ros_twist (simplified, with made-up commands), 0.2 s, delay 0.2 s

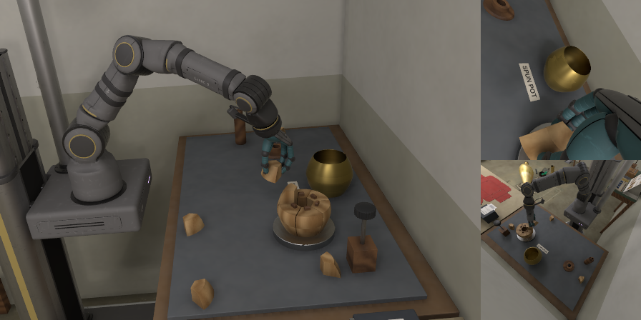R 526 -139 166, -20 -9 -98, 85 49 -21, 29, tips 13 17 105, 18 58 106, 3 59 106. Base. Camera 415 -1100 694, 3 89 -46, 100 -6 -5

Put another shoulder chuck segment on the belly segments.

twist: {linear: {x: 0.035, y: -0.091, z: 0.001}, angular: {x: -0.04, y: 0.01, z: 0.06}}
gripper: {position: 0.014}
thumb: {thumb_x: 0.000, thumb_y: 0.000, thumb_z: 0.000}
index: {index_x: 0.000, index_y: 0.000, index_z: 0.000}
middle: {middle_x: 0.000, middle_y: 0.000, middle_z: 0.000}
cmd_vel: {linear: {x: 0.000, y: 0.000}, angular: {z: 0.00}}
